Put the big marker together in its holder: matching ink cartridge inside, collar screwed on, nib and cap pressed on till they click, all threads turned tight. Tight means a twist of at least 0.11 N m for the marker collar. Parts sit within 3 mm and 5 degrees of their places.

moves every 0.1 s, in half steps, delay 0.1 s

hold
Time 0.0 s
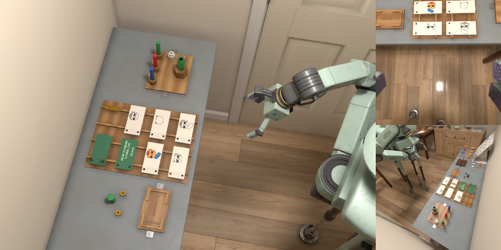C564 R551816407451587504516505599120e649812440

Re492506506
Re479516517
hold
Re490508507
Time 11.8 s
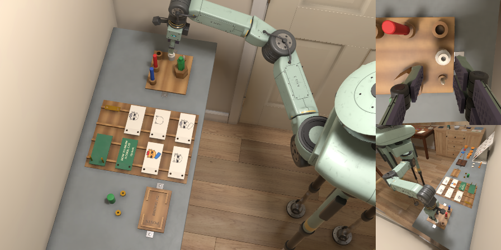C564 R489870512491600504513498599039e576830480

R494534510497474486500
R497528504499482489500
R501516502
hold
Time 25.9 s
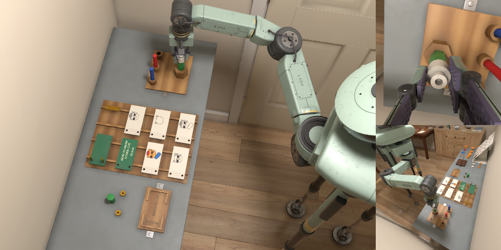C564 R498865495500600500402500521027e585824481

R500502500500610500500
R500502500500610500500
R500502500500610500500
R500502500498608501500e503476492
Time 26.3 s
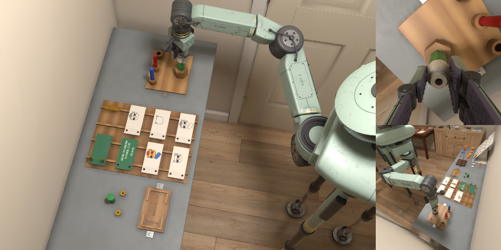C564 R498865495500600501450499586027e586821480

R500502500498610501500
R500502500500608500500
R500502500500610500500
R500502500498608501500
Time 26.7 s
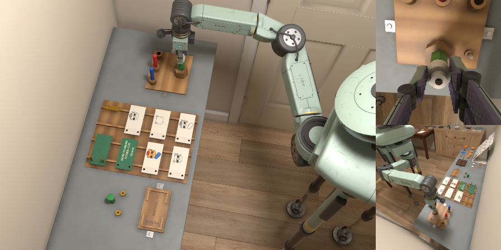C564 R498865495500600501530499595027e586816478

R500502500498610501500e499494498
R500502500500612500500e499506503
R500502500500608500500
R500502500498608501500e502498499
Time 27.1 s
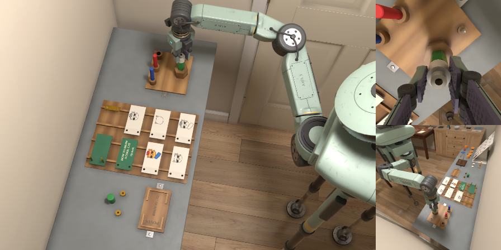C564 R498865495500600501591500542027e586815477

R500502500498610501500e499506503
R500502500500612500500
R500502500500610500500e499506503
R500502500500610500500
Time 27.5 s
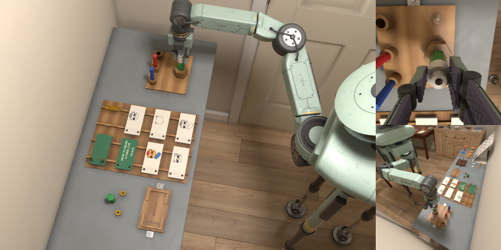C564 R498865495500600500588500452027e586815477

R500502500500610500500e499496498
R500502500500610500500
R500502500500610500500
R500502500500582500500
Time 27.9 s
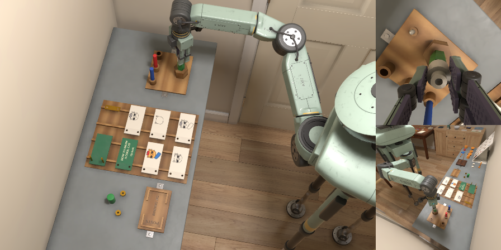C564 R498865495500600500525500403027e586813476

R500502500500540500500
hold
hold
R500502500500500500510
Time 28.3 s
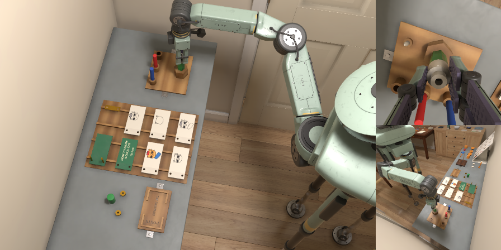C564 R498865495500600500515500401027e586811476

R500502500500500500509
hold
hold
R500500500500490500500
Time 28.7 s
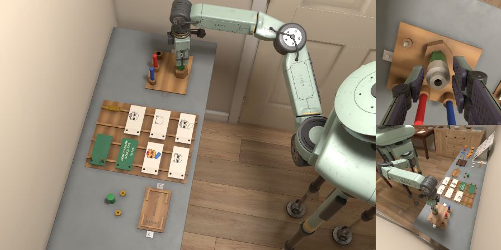C564 R498865495500600500515500401036e586812476

R500500500500452500500
R500500500500412500500
R500500500500394500500
R500500500501390502500
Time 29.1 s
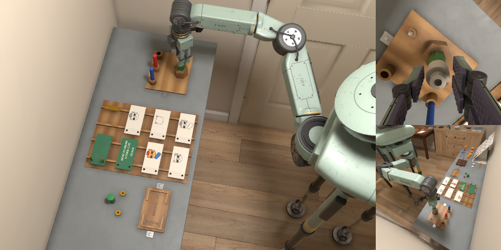C564 R498865495500600500564500424036e586814477

R500500500500388500500
R500500500500392500500
R497500499500392500500
R500500500500390500500
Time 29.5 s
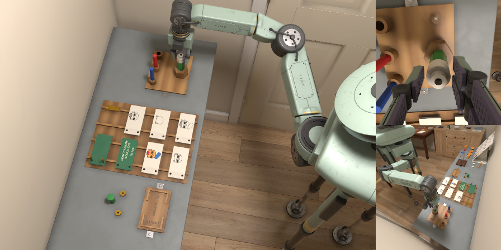C564 R498865495500600500600500498036e586819479

R500500500500392500500
R500500500500392500500
R500500500500392500500
R500500500500390500500
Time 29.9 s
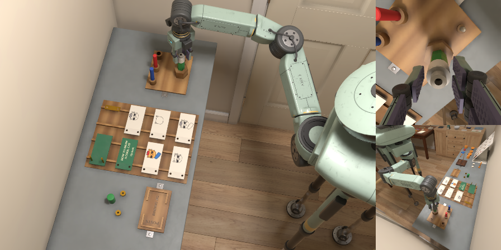C564 R498865495500600500570500572036e585822480

R500500500500390500500
R500500500500392500500
R500500500500392500500
R500500500500390500500
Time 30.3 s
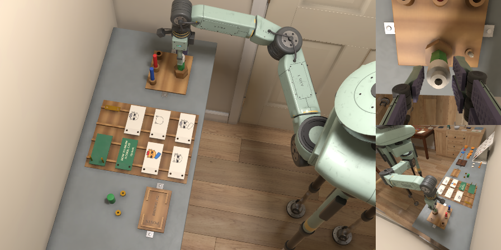C564 R498865495500600500493500600036e585825481

R500500500500392500500
R499500498500390500500e502496499
R500502500500390500500
R500500500500388500500
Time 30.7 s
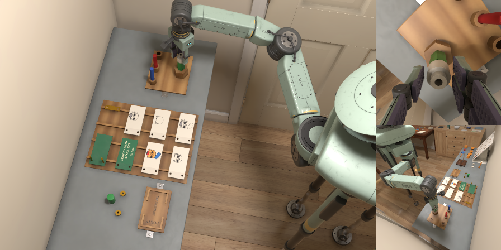C564 R498865495500600500422500563036e585826481

R500500500500388500500
R500500500500390500500e502500499
R500500500500390500500e505484496
R500498500500390500500
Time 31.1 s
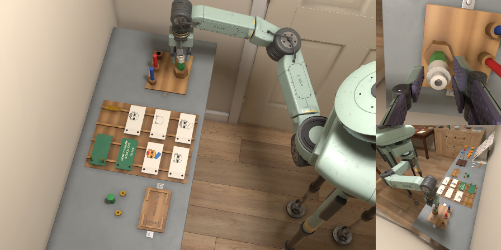C564 R498865495500600500401500484036e585825481

R500498500500392500500
R498500501500390500500
R500502500500390500500
R500502500500396500500
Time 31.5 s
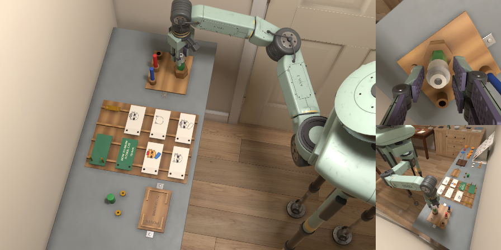C564 R498865495500600500454500411036e584828481

R500500500500438500500
R500498500500478500500
R500500500
hold
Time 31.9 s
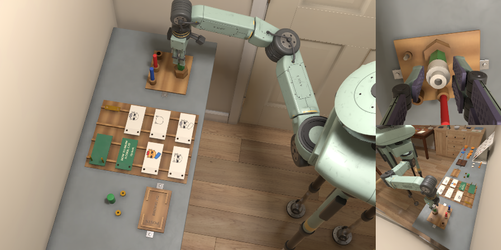C564 R498865495500600500471500404036e584828481

hold
hold
R500500500500500500464
hold
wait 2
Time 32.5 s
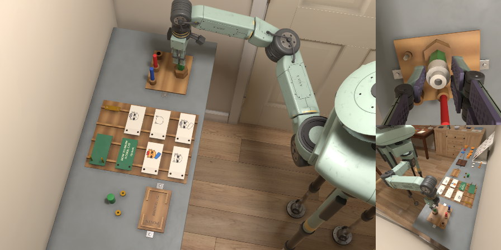C564 R498865495500600500471500404028e584828481

hold
hold
hold
hold
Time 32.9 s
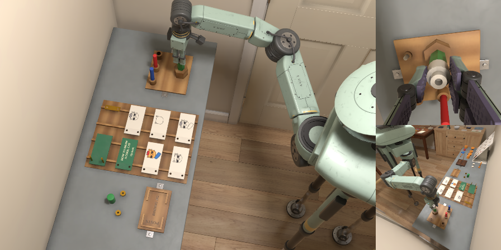C564 R498865495500600499471500404027e584828481

R500500500502526499500
R500500500502570499500
R500500500500598500500
R500500500500606500500
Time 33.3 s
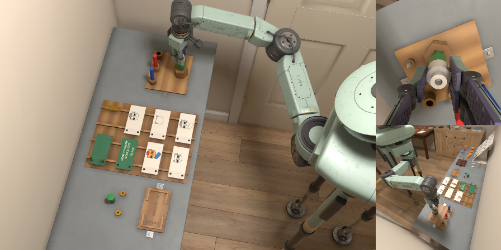C564 R498865495500600500433500426027e584827481

R500500500500610500500
R500500500500608500500
R500500500500610500500
R500500500500608500500
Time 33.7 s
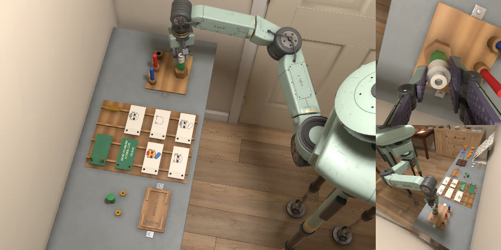C564 R498865495500600500400500500027e585824481

R500500500500610500500
R500500500500612500500
R500500500500610500500
R500500500500610500500
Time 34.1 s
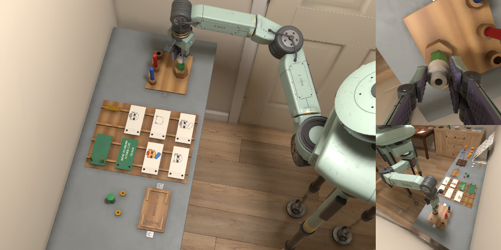C564 R498865495500600500433500574027e585821480

R500500500500610500500
R500502500500612500500
R500502500500608500500
R500502500500610500500e504474489
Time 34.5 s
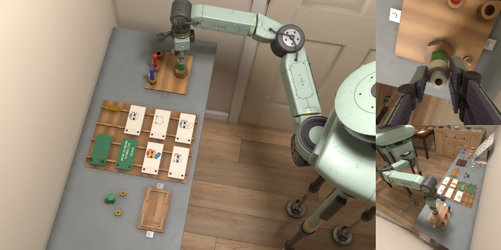C564 R498865495500600500511500599027e586817478

R500502500500608500500e504484494
R500502500500612500500e503502501
R500502500500610500500
R500502500500608500500e499498498
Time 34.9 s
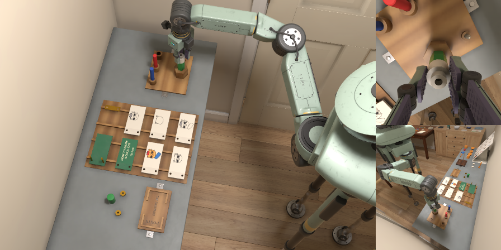C564 R498865495500600500586500551027e586815477

R500502500500608500500e501508502
R500502500500608500500
R500502500500610500500e502498499
R500502500500610500500e502506504
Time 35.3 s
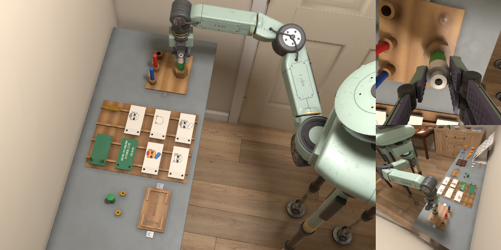C564 R498865495500600500598500481027e586815477

R500502500500610500500
R500502500500610500500
R500502500500610500500e501506502
R500502500500610500500
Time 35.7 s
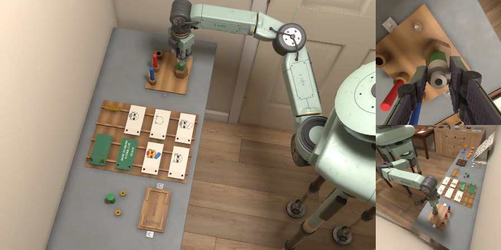C564 R498865495500600500551500414027e586815477

R500502500500582500500
R500502500500540500500
hold
hold
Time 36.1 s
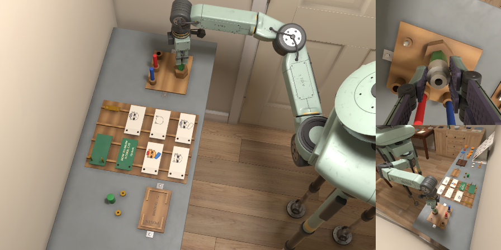C564 R498866495500600500515500401027e586814477

R500502500500498500510
R500502500500498500509
hold
hold
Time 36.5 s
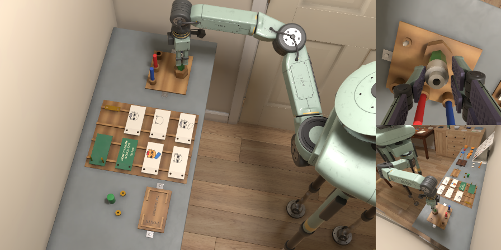C564 R498866495500600500516500401036e586814477

R501500502500492500500
R500500500500454500500
R500498500500412500500
R499500498500394500500
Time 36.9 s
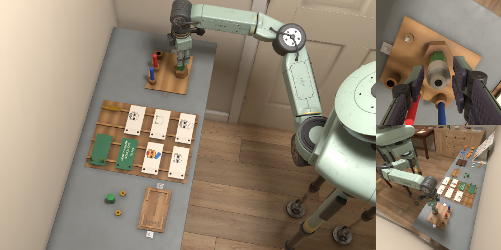C564 R498866495500600500548500412036e586816478

R500500500500392500500
R500500500500392500500
R500500500500388500500
R499500498500390500500
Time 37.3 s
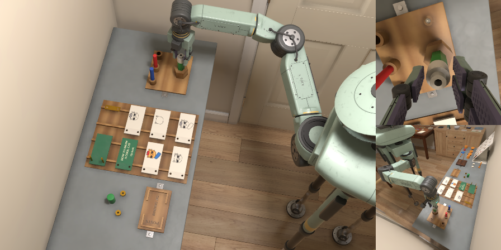C564 R498866495500600500597500476036e586819479

R498500501501390502500
R500500500500388500500
R501500502500390500500
R500500500500394500500
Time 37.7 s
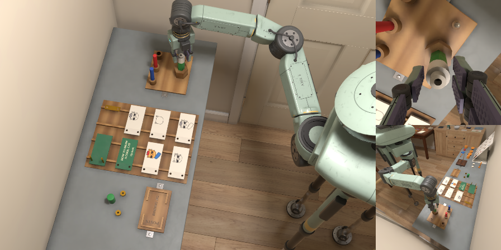C564 R498866495500600500583500556036e585823480

R500500500500392500500
R499500498500392500500
R500500500500392500500
R500500500500390500500
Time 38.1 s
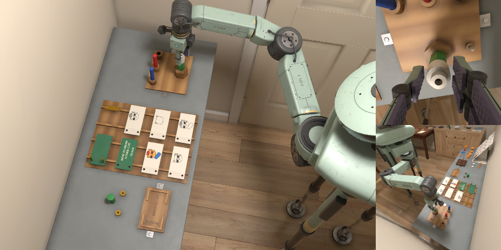C564 R498866495500600500514500599036e585826481

R500500500500392500500e502498499
R500502500500390500500
R500500500500392500500
R500500500500392500500
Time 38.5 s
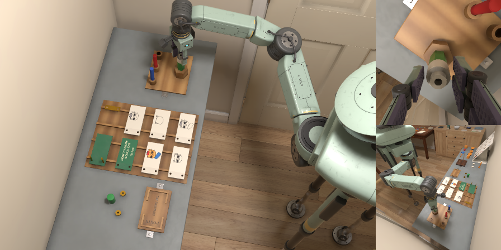C564 R498866495500600500428500570036e585827481

R500500500500392500500e500500500
R500500500500392500500e503484496
R500498500500390500500
R500500500500390500500
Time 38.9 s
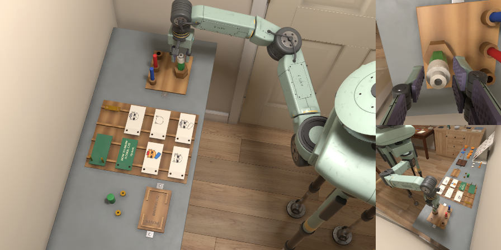C564 R498865495500600500400500505036e585826481

R500500500500390500500
R500500500500390500500
R500500500500392500500e503488496
R499500498500392500500
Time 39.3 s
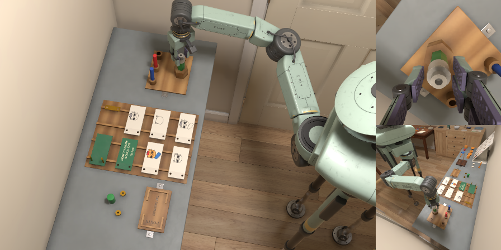C564 R498866495500600499429500430036e585826481

R500498500502398499500
R498500501500436500500
R500502500500478500500
hold
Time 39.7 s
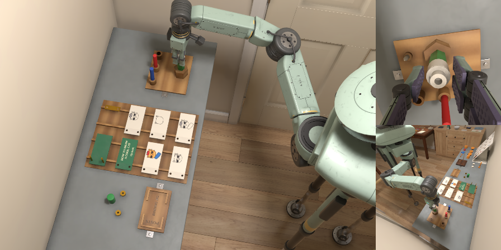C564 R498865495500600500471500404036e584827481

R500500500
R500500500500500500464
R500500500
hold
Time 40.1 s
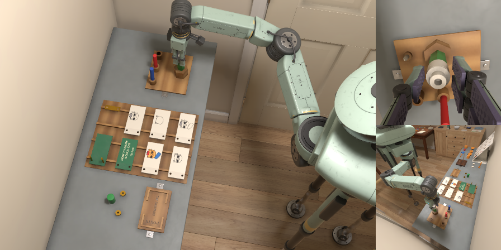C564 R498865495500600500471500404029e584827481

hold
hold
hold
R500500500500508500500
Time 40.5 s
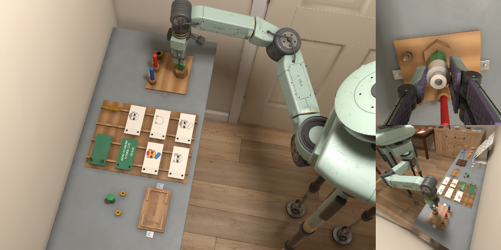C564 R498865495500600500471500404027e584827481

R500500500500546500500
R500500500500588500500
R500500500500608500500
R500500500500608500500
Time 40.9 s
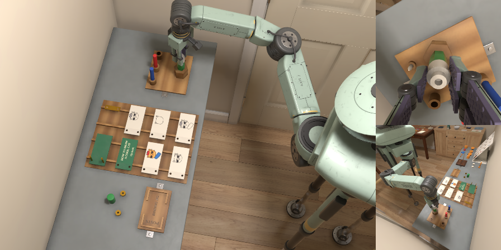C564 R498866495500600500425500434027e585825481

R500500500500608500500
R500500500500608500500e508480494
R500502500500612500500
R500502500500610500500
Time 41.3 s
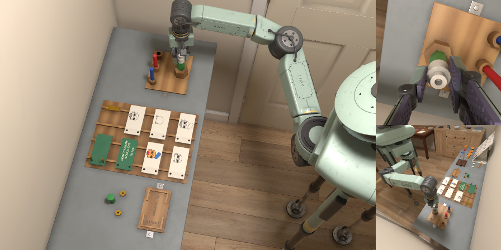C564 R498866495500600500402500520027e585821480

R500502500500610500500
R500502500500610500500
R500502500500610500500
R500502500500608500500
